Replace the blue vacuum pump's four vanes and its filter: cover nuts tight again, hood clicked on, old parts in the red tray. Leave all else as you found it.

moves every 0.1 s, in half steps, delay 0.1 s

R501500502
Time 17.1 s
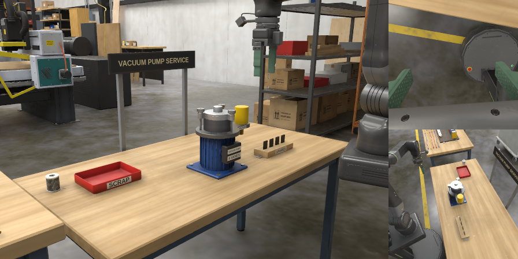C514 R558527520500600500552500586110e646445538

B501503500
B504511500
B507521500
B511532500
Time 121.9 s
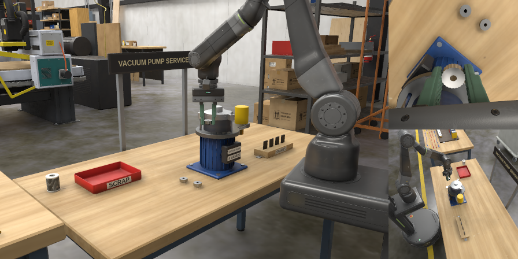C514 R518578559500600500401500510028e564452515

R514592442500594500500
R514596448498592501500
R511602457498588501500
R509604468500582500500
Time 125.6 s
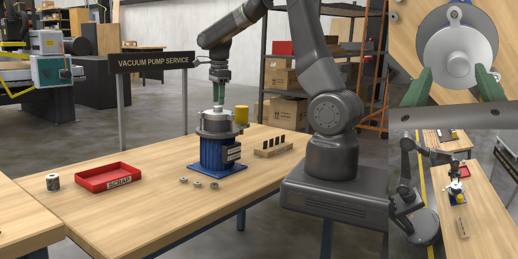C514 R529562590500600499476501597056e572452525

R502534499
R502530496
R500518497
hold
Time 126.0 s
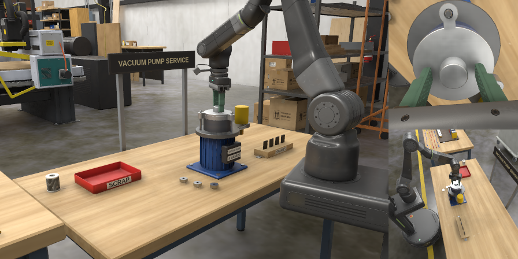C514 R529570591500600499475501597056e569455528

hold
R500498497500500500468
hold
hold
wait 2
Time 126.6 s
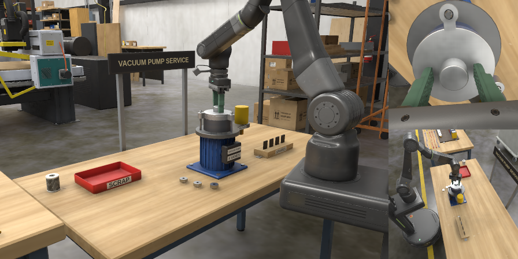C514 R529570591500600499475501597042e568455529

hold
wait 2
R502478499
R502456499
R497442500
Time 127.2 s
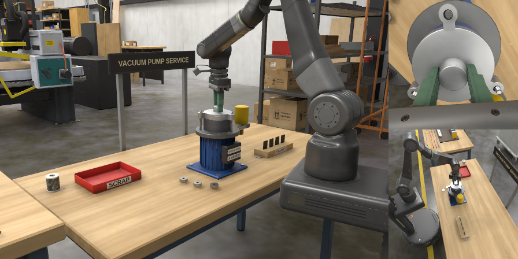C514 R529569591500600499476501597035e569454528

R490442503
R462452513
R434466521
R413482530
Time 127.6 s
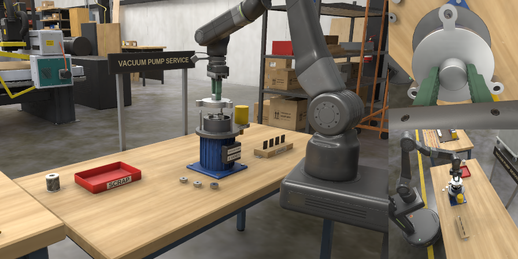C514 R525557592500600500475500597035e570453526

R405494533
R403504534
R405512533
R413530530
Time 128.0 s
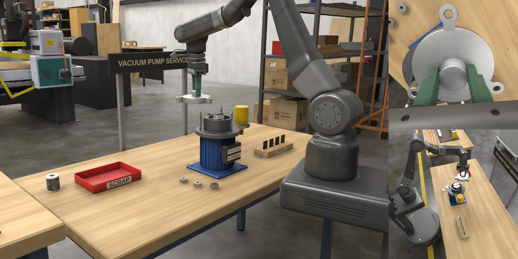C514 R505556600501600499475501597035e558461533

R420550527
R435570523
R449582518
R464592512
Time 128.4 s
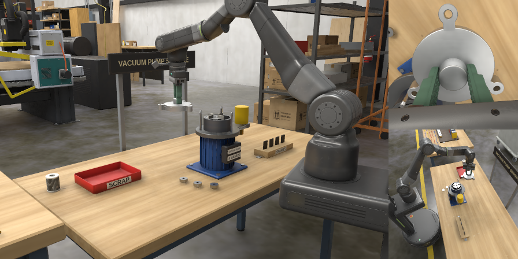C514 R488567606501600499475501597035e544474541

R474598509
R482600506
R488600504
R493600500
